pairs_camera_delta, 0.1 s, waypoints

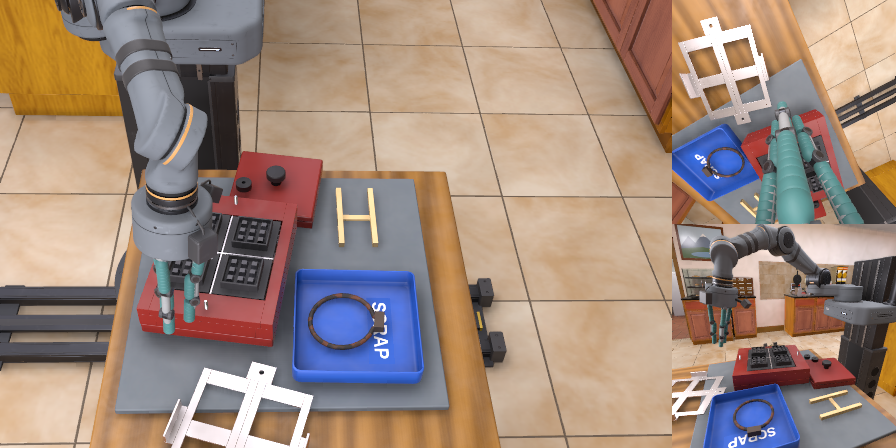R -227 127 1088, -11 80 60, -95 9 -30, 25. Base. Camera 1895, 5 -68 -73

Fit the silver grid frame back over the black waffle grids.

position x=+0 y=+18 z=-10 rotation rx=-2.4 ry=+6.8 rz=+5.1 | base forward=+0 left=-1 turn_left=+0.0
